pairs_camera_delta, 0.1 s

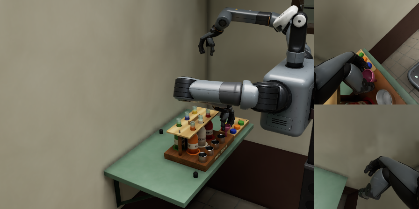R 286 -301 1973, 5 91 41, -65 -28 71, 50, tips 16 13 124, 27 80 125, 6 80 124, -13 40 66. L 363 111 1796, 2 92 40, -67 30 -67, 39, tips 17 -18 123, 26 -72 125, 6 -74 125, -14 -43 56. Base. Camera 960, -5 -91 -41

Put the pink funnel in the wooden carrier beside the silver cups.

R: position x=+0 y=+0 z=+0 grip=-1 thumb thumb_x=+0 thumb_y=+0 thumb_z=+0 index index_x=+0 index_y=+0 index_z=+0 middle middle_x=+0 middle_y=-1 middle_z=+0 ring ring_x=+0 ring_y=+0 ring_z=+0 | L: position x=+0 y=+2 z=+1 grip=-15 thumb thumb_x=+1 thumb_y=-11 thumb_z=-2 index index_x=+0 index_y=+5 index_z=-1 middle middle_x=+0 middle_y=+5 middle_z=-2 ring ring_x=+0 ring_y=+0 ring_z=+0
